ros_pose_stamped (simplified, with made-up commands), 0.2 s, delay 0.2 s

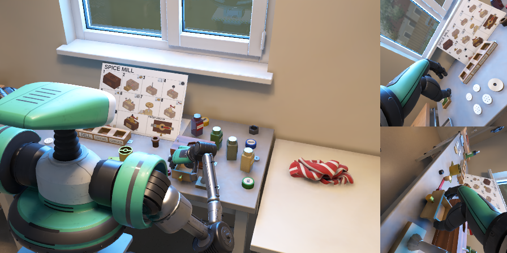R 491 -162 42, 47 1 -88, 0 100 1, 66, tips 15 5 124, 24 86 126, 6 86 125, -10 43 56, -22 42 51. L 434 417 249, 40 19 -89, -89 30 -34, 36, tips 15 -22 124, 24 -72 126, 6 -72 125, -10 -40 66, -21 -39 60. Base. Camera -642 -555 1064, 78 26 -57, 31 -95 0
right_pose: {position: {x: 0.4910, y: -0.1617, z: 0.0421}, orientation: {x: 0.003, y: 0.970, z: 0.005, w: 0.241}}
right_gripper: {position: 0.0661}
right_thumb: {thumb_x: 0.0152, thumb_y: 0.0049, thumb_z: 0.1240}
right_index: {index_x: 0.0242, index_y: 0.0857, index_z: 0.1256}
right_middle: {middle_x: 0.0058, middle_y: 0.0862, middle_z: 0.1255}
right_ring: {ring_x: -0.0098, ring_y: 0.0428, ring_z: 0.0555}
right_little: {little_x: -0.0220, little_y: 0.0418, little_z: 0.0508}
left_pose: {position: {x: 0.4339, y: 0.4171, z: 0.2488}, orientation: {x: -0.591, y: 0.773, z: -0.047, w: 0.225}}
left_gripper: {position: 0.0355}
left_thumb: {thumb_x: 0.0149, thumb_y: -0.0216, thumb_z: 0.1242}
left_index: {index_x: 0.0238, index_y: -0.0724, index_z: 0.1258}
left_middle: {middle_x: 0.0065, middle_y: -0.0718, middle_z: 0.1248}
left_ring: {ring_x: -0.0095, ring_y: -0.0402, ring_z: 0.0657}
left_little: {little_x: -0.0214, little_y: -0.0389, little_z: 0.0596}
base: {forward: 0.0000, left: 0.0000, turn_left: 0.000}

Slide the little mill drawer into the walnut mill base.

right_pose: {position: {x: 0.4978, y: -0.1622, z: 0.0422}, orientation: {x: 0.003, y: 0.970, z: 0.005, w: 0.241}}
right_gripper: {position: 0.0514}
right_thumb: {thumb_x: 0.0166, thumb_y: 0.0358, thumb_z: 0.1201}
right_index: {index_x: 0.0226, index_y: 0.0688, index_z: 0.1235}
right_middle: {middle_x: 0.0062, middle_y: 0.0720, middle_z: 0.1233}
right_ring: {ring_x: -0.0099, ring_y: 0.0421, ring_z: 0.0561}
right_little: {little_x: -0.0216, little_y: 0.0418, little_z: 0.0509}
left_pose: {position: {x: 0.4337, y: 0.4171, z: 0.2489}, orientation: {x: -0.591, y: 0.773, z: -0.047, w: 0.225}}
left_thumb: {thumb_x: 0.0151, thumb_y: -0.0221, thumb_z: 0.1242}
left_index: {index_x: 0.0238, index_y: -0.0718, index_z: 0.1258}
left_ring: {ring_x: -0.0096, ring_y: -0.0402, ring_z: 0.0656}
left_little: {little_x: -0.0210, little_y: -0.0394, little_z: 0.0592}
